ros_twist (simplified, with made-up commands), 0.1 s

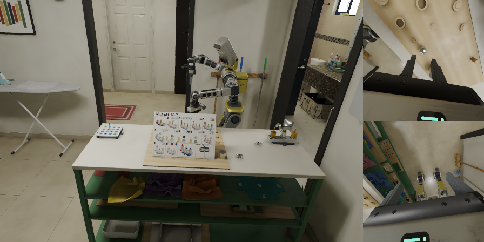R 404 7 263, 0 0 -100, 0 -100 0, 110. L 334 563 114, 0 0 -100, 66 75 0, 38. Base. Camera 269 2236 927, 9 -89 -44, -99 -11 3

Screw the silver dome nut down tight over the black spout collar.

right_twist: {linear: {x: 0.000, y: 0.000, z: 0.000}, angular: {x: 0.00, y: 0.00, z: 0.00}}
right_gripper: {position: 0.110}
left_twist: {linear: {x: 0.004, y: -0.003, z: -0.041}, angular: {x: 0.00, y: 0.00, z: 0.00}}
left_gripper: {position: 0.038}
cmd_vel: {linear: {x: 0.003, y: 0.000}, angular: {z: 0.00}}
